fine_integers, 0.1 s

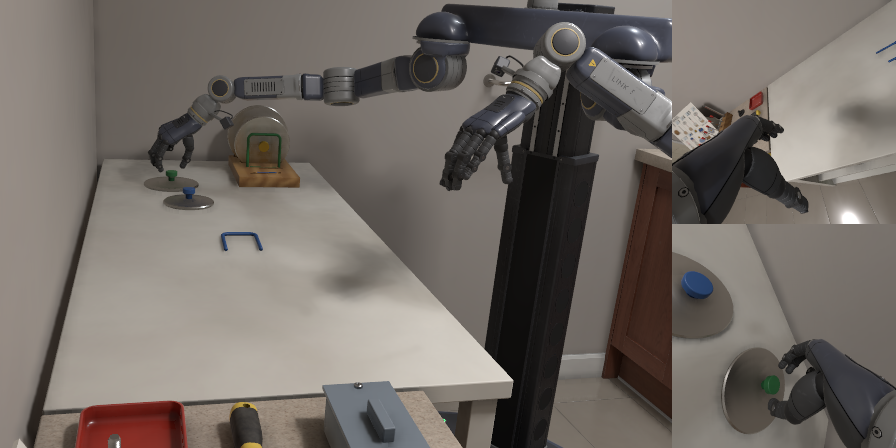R 416 -779 55, -6 -34 -94, 99 -15 0, 47, tips 15 16 124, 23 78 125, 6 78 125, -10 40 66, -22 39 60. L 455 182 237, 0 1 -100, -95 30 0, 96, tips 15 12 123, 21 -106 124, 4 -106 125, -13 -107 122, -28 -104 102. Base. Camera 1413 822 487, -68 -67 -29, -72 69 7
41573,-77902,5548,21934,18842,-3909,4717,1511,1556,12402,2334,7771,12503,631,7774,12512,-979,4032,6613,-2157,3922,5977,45450,18178,23707,-18584,25299,76,9600,1505,1200,12308,2110,-10566,12424,401,-10619,12530,-1255,-10690,12154,-2814,-10436,10222,0,0,0

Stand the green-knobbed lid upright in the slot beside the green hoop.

41639,-77934,3578,21799,18874,-3896,4728,1526,1542,12401,2331,7778,12501,630,7781,12509,-983,4018,6682,-2141,3929,5979,45450,18165,23733,-18582,25300,49,9600,1501,1197,12309,2112,-10565,12424,401,-10619,12530,-1257,-10691,12154,-2816,-10436,10223,0,-8,1
